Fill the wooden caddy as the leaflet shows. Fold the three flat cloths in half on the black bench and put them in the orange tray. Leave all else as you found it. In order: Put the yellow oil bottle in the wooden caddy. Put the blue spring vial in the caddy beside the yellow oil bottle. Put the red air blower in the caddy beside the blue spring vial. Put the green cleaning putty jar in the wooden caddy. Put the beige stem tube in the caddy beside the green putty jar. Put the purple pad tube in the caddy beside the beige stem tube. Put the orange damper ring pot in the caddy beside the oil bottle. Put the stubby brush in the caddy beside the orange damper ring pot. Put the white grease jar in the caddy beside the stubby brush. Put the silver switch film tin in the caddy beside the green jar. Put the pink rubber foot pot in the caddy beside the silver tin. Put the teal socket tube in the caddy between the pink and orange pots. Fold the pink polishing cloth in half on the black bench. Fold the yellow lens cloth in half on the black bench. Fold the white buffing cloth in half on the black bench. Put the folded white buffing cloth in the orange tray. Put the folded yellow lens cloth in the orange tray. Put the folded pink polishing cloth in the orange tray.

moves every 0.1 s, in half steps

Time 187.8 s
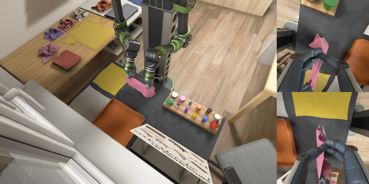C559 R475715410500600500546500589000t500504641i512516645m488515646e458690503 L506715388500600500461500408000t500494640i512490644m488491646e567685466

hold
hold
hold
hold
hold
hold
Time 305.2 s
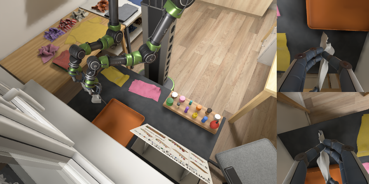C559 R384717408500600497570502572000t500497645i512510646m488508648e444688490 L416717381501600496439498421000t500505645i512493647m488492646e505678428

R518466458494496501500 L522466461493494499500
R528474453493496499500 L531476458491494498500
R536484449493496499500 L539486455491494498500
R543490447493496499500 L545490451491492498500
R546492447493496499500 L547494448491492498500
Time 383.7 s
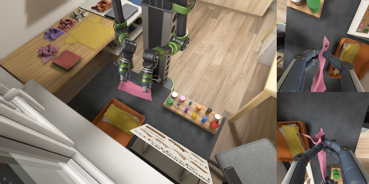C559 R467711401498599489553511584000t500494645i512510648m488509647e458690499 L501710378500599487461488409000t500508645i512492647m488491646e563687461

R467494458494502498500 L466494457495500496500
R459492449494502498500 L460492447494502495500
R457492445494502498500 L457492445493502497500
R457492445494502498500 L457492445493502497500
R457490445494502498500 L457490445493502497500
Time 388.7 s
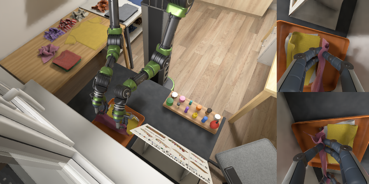C559 R429726349499597475558521578000t500494645i512509648m488509647e451679463 L463726324505595471455476414000t500507645i512492647m488492646e526684420

R517528527 L518530525
R517528527 L518528525
R517528527 L520528526
R517526527 L519528528
R517526529 L519526528
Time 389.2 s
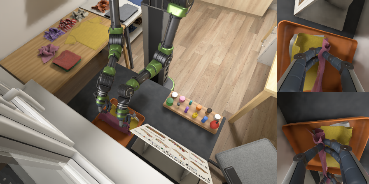C559 R432732353499597475558521578000t500494645i512509648m488509647e452681468 L466731329505595471455476414000t500507645i512492647m488492646e530686425

R519526531 L520526529
R519524531 L520524529
R519526531 L522526530
R519522531 L522524530
R520522532 L522522530
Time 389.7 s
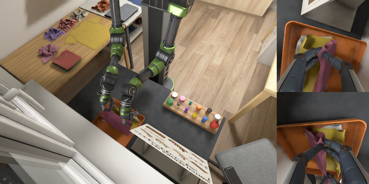C559 R436737359499597475558521578000t500494645i512509648m488509647e454684473 L470737334505595471455476414000t500507645i512492647m488492646e534688429

R520518532 L523520532
R522516533 L523518532
R520514532 L523516532
R519512531 L520512529
R515508525 L517508524
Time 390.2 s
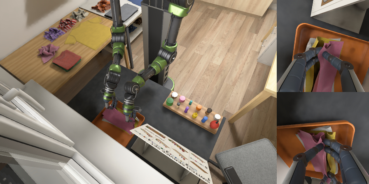C559 R440740364499597475558521578000t500494645i512509648m488509647e455686479 L474740340505595471455476414000t500507645i512492647m488492646e539689435

R510506519 L512504517
L508502512
R504502508 L505500507
hold
hold
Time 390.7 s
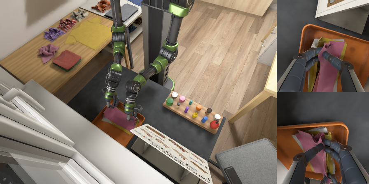C559 R441741366499597475558521578000t500494645i512509648m488509647e456686481 L475741342505595471455476414000t500507645i512492647m488492646e540689436

hold
hold
R499496502502500501500t500511494i500487494m500490495 L500498500503500500500t500491496i500509496m500507497
R500496500504500501500t500500498i500498497m500500498 L500498500504500498500t500501499i500499498m500498499
R500494500507500498500t500487500i500509498m500510499 L500496500507500498500t500513500i500489499m500489500
R500494500511498496500t500483501i500514499m500514500 L499494502509498495500t500517501i500485500m500486500
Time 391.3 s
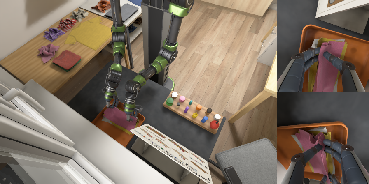C559 R441741366500597477558519579008t500487645i512512646m488513646e456686480 L476741342506596473455478413009t500513644i512488646m488487646e540689436

R500494500512498494500t500482501i500515500m500514500 L499494502511498496500t500516502i500486501m500487501
R501492498512498494500t500491500i500509500m500508500 L497492500512498494500t500508501m500493501
R501492498512498494500t500497500i500503500m500503500 L499494502514498496500i500497500m500497500
R501492498511498496500t500501500 L497492500514498496500
R500494500511500496500t500501500 L499494502511498496500
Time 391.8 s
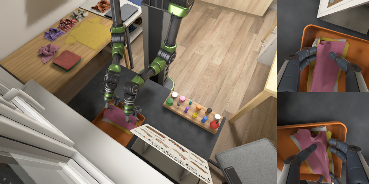C559 R441740366503599485558511581031t500476646i512523646m488524647e455685476 L475740342509598481456487411030t500524646i512477647m488477646e537689432

R500494500511500496500 L499494502511498496500
L499496502508498496500
R500496500507500498500 L499496502507498498500
L499496502
hold
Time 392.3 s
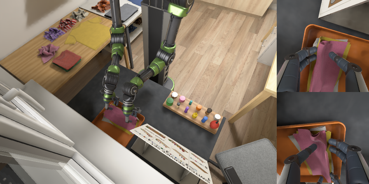C559 R441739366505599490558506581030t500476646i512523646m488524647e455684473 L475739342511598486457492410030t500525646i512477647m488477646e535688430

hold
hold
R499492502t500496500i500504500m500504500 L500492503t500504500i500496500m500496500
R500486500503498500500t500495500i500505500 L499486502503500500500t500505500i500495500m500495500
R498476499506498499500m500504500 L496478502506500502500
R497470495507498501500 L494472501507498503500
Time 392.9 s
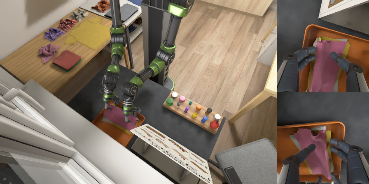C559 R441738366505599491558505582038t500472646i512527647m488527647e454683472 L475738342511599487457493410039t500529646i512473647m488473646e534688429

R493470492507498501500 L491472498509498505500
R490474487507498501500 L488476493511498506500
R487484481507500501500 L484484487512500504500
R485494477510500500500 L480494484513500506500
R483504476 L480502484511500506500
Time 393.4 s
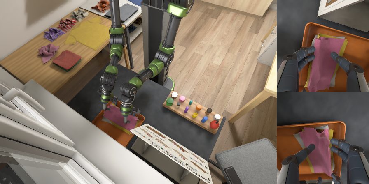C559 R439734363505600496557501582040t500471646i512528647m488528647e454681466 L472734341508600494458498409040t500529646i512472647m488472646e532687426

R485510477507500501500 L481512485509498505500
R489520486 L488520490
R493526492 L492526494503500503500
R497532497 L497530497
R498536499 L500532500
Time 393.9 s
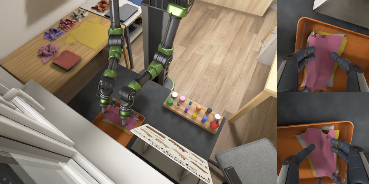C559 R437737360504600499557498582040t500471646i512528647m488528647e453678461 L470738339506600498458501409040t500529646i512472647m488472646e529686422

R499536502 L499532502
R499532502 L500530503
R500526503 L499524502
R500520503 L500518503
hold
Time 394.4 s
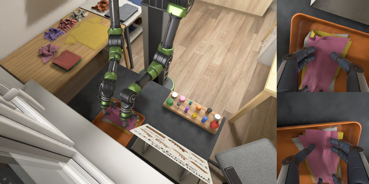C559 R437744360504600499557498582040t500471646i512528646m488528647e453678460 L470744338505600498458501409040t500529646i512472647m488472646e529686422

hold
hold
hold
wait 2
R502500501 L500500500
R502502501
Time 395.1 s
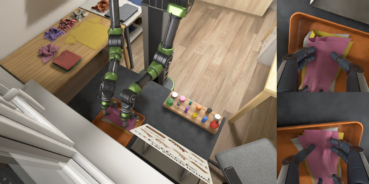C559 R437745360504600499557498582040t500471646i512528646m488528647e453678460 L470745338505600498458501409040t500529646i512472647m488472646e529686422

L500502500
hold
R499500502 L500500503
R499502502 L500500503
hold
hold
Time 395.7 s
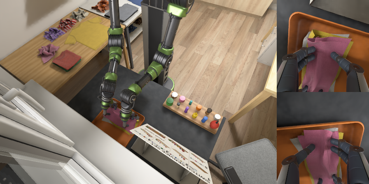C559 R437745360504600499557498582040t500471646i512528646m488528647e453678460 L470745338505600498458501409040t500529646i512472647m488472646e529686422

hold
hold
Ri500500501
L502500501
R500502503
L502502501
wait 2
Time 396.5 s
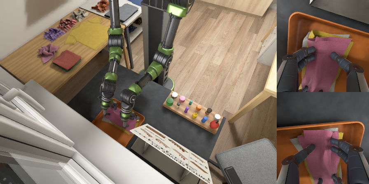C559 R437745360504600499557498582040t500471645i512528647m488528647e453678460 L470745338505600498458501409040t500529646i512472647m488472646e529686422

L499500502
Ri500500499
hold
Lt500499500
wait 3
Lt500500499i500499500
Ri500500501
hold
R500502503 L500502503
Lt500500501
hold
L502500501
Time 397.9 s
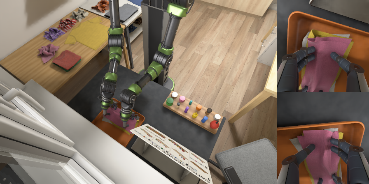C559 R437745360504600499557498582040t500471645i512528647m488528647e453678460 L470746338505600498458501409040t500529646i512472646m488472646e529685422

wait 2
R500502500t500490500i500509500m500508500 L500500500t500509500i500490500m500491500
R498502499t500484500i500515500m500512500 L498500499t500512499i500488500m500488500
R495502496t500483499i500517499 L497500497t500513499i500488500m500488500
R494502495t500487499i500515499 L495500496t500510499i500491499m500495500
R494502495t500491499 L495500496i500498500m500499500
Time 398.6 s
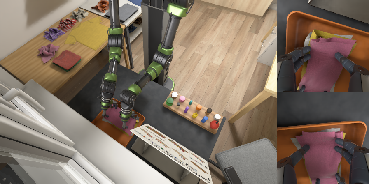C559 R436745359504600499557498582069t500454645i512542646m488539647e452677459 L469746338505600498458501409064t500541645i512459646m488461646e529685422

R495502493t500495500i500508500 L497500495t500502500
R497500495t500503501i500499501m500497500 L498502496t500493500i500506500m500504500
R495502493t500510501i500493501m500494500 L498502496t500487499i500509499m500508499
R495502496t500516499i500488500m500490499 Lt500485499i500511499m500510499
Rt500515498i500487499m500490498 Li500509499m500509499
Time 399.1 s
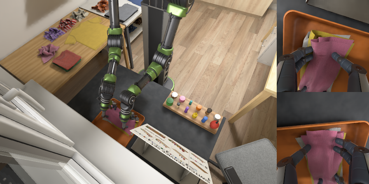C559 R436746357504600499557498582056t500463645i512539646m488533646e452676457 L469746337505600498458501409044t500530644i512468646m488469646e528685421

Rt500510499i500489499m500492499 Li500506500
Ri500491500m500495500 L499500502t500497500m500504500
L499500502t500499501
Rt500501501 Lt500500501i500501501m500501501
Ri500496500 Lt500501501
Ri500497500
Rt500500501
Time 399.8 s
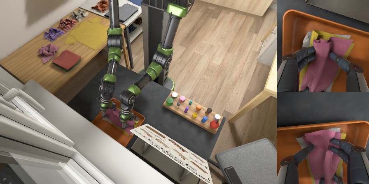C559 R435746357504600499557498582044t500468645i512531646m488527646e452676457 L469746337505600498458501409037t500527645i512473646m488473646e528685420

hold
Rm500500501
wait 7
Lt500501501
Rt500499500i500498501m500501500 Lt500502501i500499500m500499500
Rt500495500i500503501m500506500 Lt500506501i500495501m500495501
Rt500489500i500509500m500513500 L500500500t500512500i500489500m500489500
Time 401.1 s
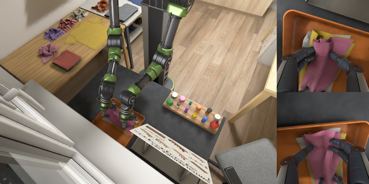C559 R435745357504600499557498582047t500466646i512532647m488530647e452676457 L469746337505600498458501409041t500529645i512471647m488471647e528685420

Rt500488500i500512500m500516500 Lt500514500i500487500m500487500
Rt500489500i500513500 Lt500513500i500489500m500488500
Rt500491500i500511500 Lt500511500i500493500m500491500
Ri500509500 Lt500509500i500497500m500495500
Rt500495500i500508500 Lt500507500m500499500
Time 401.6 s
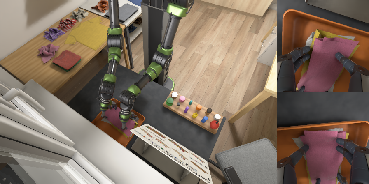C559 R435746357504600499557498582073t500453646i512544646m488543647e452676457 L469746337505600498458500409068t500543645i512459647m488457647e528685420

R500500503 Li500501500m500501500
Rt500498500m500502500 L502498501m500502500
Rt500501500i500500501m500499500
Rt500506500i500495500m500496500 Lt500502501
Rt500510500i500492500m500493500 Lt500501501
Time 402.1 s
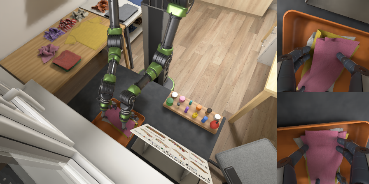C559 R435746357504600499557498582071t500454646i512544646m488541647e452676457 L469746337505600498458501409069t500545646i512459647m488459647e528685421

Ri500492500
Ri500493500m500495500 Lt500499500
Rt500504500i500494500m500496500
Lt500499500
Lt500499500
Rm500498500 Lt500498500
Ri500497500
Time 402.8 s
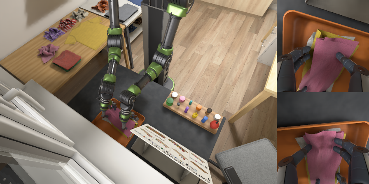C559 R435746357504600499557498582056t500462646i512538646m488533647e452676457 L469746337505600498458500409067t500543646i512459647m488459647e528685421

Lt500498500
Lt500498500
hold
hold
Rt500500499 Lt500498500
hold
hold
Rt500500501
Rt500500501
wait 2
R502498501
R502498501499500502500
hold
Lt500500499
L500498503
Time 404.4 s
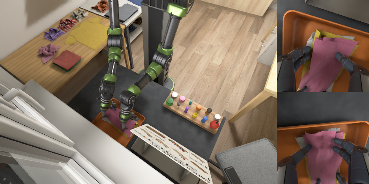C559 R435745357504600499557498582056t500461646i512537646m488533647e452676457 L469746337505600498458501409066t500542645i512459647m488459647e528685421

hold
R499494502 L499492502
R499486502 L499486502
R499474502 L499474502t500500501
R499464504 L499466502
R499458504 L499458504
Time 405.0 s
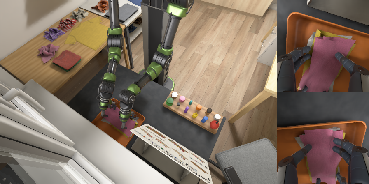C559 R435742357504600499557499582055t500462646i512535646m488533647e452676458 L469742337505600498458501409066t500542645i512459647m488459647e528685421

R499456507t500494500i500508500m500510500 L498456506
R500456510t500493500m500511500 L498456509
R501456514 L500456510
R502458517 L500456513
R502458520 L501456514
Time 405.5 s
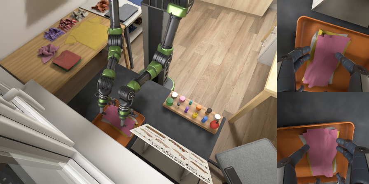C559 R435734359504600499557499582071t500455646i512543646m488543647e452678460 L468734338505600498458501409066t500542646i512459647m488459647e528685421

R502458523499500502500i500501500 L500456516
R502458523 L502458517
R504458524 L502458517499498502500
R502460523 L502458517
R502462523 L500460516
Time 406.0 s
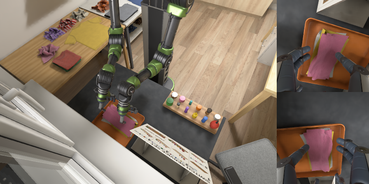C559 R436726363503600498557500582071t500455646i512543646m488544647e453680464 L469727341505600498458500409066t500542646i512459647m488459647e529686423

R504466521 L500464516
R502472517499500502500 L500470513
R503478513 L501478511
R501486508 L501486508
L501492506
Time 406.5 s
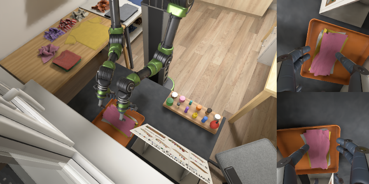C559 R436722365502600498557501582072t500455646i512544646m488544647e453681466 L469722343505600498459500409066t500542646i512459647m488459647e529686423

hold
hold
R497494513t500496500i500505500m500504500 L500492510t500504500i500496500m500496500
R494486526500502500500t500487500i500513500m500513500 L499486520499502502500t500513500i500487500m500488500
R489478545t500480500i500521500m500519500 L498478537t500521500i500479500m500480500
R485470560502504501500t500476500i500525500m500526500 L498470550500502503500t500523500i500475500m500475500
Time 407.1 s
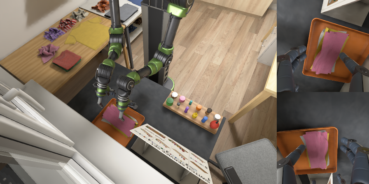C559 R435720369502600498558501582102t500440646i512559647m488558647e453682469 L468720346504600497458499409096t500557646i512444647m488444647e530686425

R482466570t500485501m500518500 L498466560t500519500i500481500m500481500
R481464575502504501500t500491500i500510500m500511499 L498462563502502501500
R481462575503504500500t500495499i500503500 L497462564502502501500t500508499i500493499m500493499
R479462576t500497499 L497462564
R479462576503504500500 L497464564502502501500
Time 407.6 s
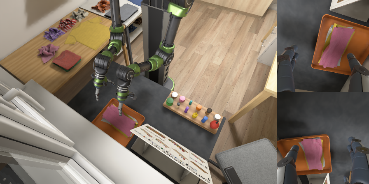C559 R431713383502600498559500580126t500425646i512574647m488574647e453685478 L468713357503600498457499410126t500575645i512426647m488426646e532688430

R479466576502504501500 L498466566502502501500m500499500
R481468577502506501500 L498468566
R480472579 L499472568500502503500
R483478581502506501500 L499478568502504501500
R483482581 L497482570502504501500
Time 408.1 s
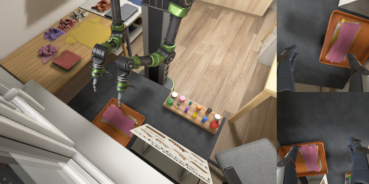C559 R427708397501600499562500578126t500425646i512574647m488574647e453688488 L467708369501600498455499410126t500575645i512426646m488426646e535689434

R483486584502506501500 L499486571502504501500
R483488584 L499488574502504501500
R483490584502506501500 L500490572502506501500
R483490584 L500492572
R483492584502506501500 L500492572502506501500
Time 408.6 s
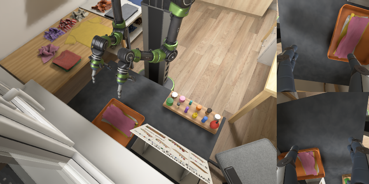C559 R424706413501600499565500576126t500425646i512574647m488574647e455690500 L467706383501600498453499412126t500575645i512426646m488426646e540690439

R483492584502506501500 L499492574
R483492584502506501500 L499492574502504501500
R483490584502506501500 L500492572500504500500
R485490585 L500492572502504501500
R486490584500506500500 L500492572500506500500
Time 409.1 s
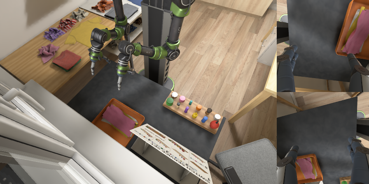C559 R421704429500600500567500574126t500425646i512574647m488574647e458690512 L466705396500600499450499413126t500575645i512426646m488426646e544690443

R486492584500506500500 L499492574
R484492583502506501500 L500492572503506500500
R485492578502506501500 L501492568
R486492571 L501492562502504501500
R489494558 L501494550
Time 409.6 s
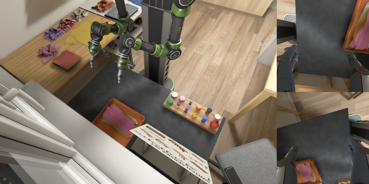C559 R418703443500600500570500571126t500425646i512574647m488574647e465688522 L466703409500600499448499415126t500575645i512426646m488426646e548690444

R493494543 L500494538
R496496527500502500500 L501496524
hold
hold
hold
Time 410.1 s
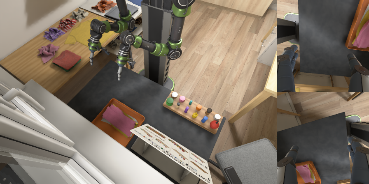C559 R417703448500600500571500571126t500425646i512574647m488574647e468687526 L466703413500600499447499415126t500575645i512426646m488426646e549690444

hold
hold
hold
hold
hold
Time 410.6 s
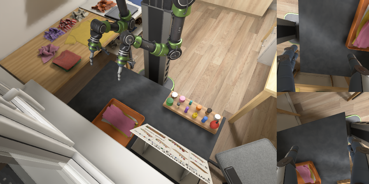C559 R417703448500600500571500571126t500425646i512574647m488574647e468687526 L466703413500600499447499415126t500575645i512426646m488426646e549690444

hold
hold
hold
hold
hold
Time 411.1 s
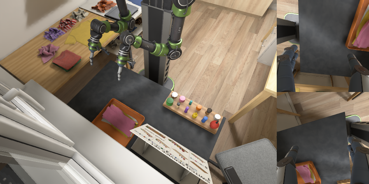C559 R417703448500600500571500571126t500425646i512574647m488574647e468687526 L466703413500600499447499415126t500575645i512426646m488426646e549690444

done
